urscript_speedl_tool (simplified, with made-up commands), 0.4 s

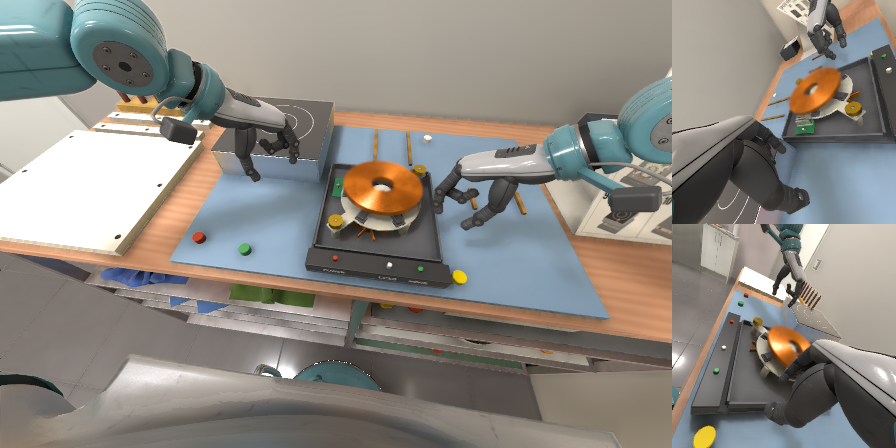R 196 298 226, -16 98 -14, -77 -3 63, 19, tips 15 23 124, 16 70 125, 6 44 74. L -111 273 319, 0 100 0, -80 0 -60, 40, tips 15 -9 124, 15 -84 125, 6 -44 74. Base. Camera 392, 0 82 57, 100 0 0

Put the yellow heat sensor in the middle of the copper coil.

right: speedl(in_tool([0.024, -0.029, 0.005, 0.14, -0.08, -0.70]), a=5)
right: rq_move(203)
right: set_thumb([0.000, 0.000, 0.000])
right: set_index([0.000, 0.000, 0.000])
right: set_middle([0.000, 0.000, 0.000])
left: speedl(in_tool([-0.002, 0.001, -0.001, 0.00, 0.00, 0.01]), a=5)
left: rq_move(151)
left: set_thumb([0.000, 0.000, 0.000])
left: set_index([0.000, 0.000, 0.000])
left: set_middle([0.000, 0.000, 0.000])
set_base([0.000, 0.000, 0.000])
